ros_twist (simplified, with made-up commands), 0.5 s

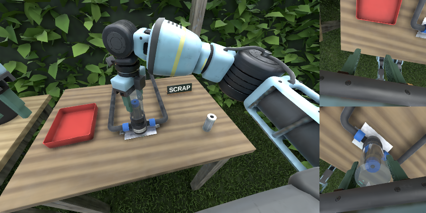R 532 4 164, 0 0 -100, 79 -61 0, 58. L 460 291 247, 0 0 -100, -3 -100 0, 52. Base. Camera 203 -18 451, 70 -15 -69, -21 -98 0

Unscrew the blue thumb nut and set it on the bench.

right_twist: {linear: {x: 0.000, y: -0.001, z: 0.144}, angular: {x: -0.02, y: 0.00, z: 0.05}}
right_gripper: {position: 0.048}
left_twist: {linear: {x: 0.000, y: 0.000, z: 0.000}, angular: {x: 0.00, y: 0.00, z: 0.00}}
left_gripper: {position: 0.052}
cmd_vel: {linear: {x: 0.000, y: 0.000}, angular: {z: 0.000}}
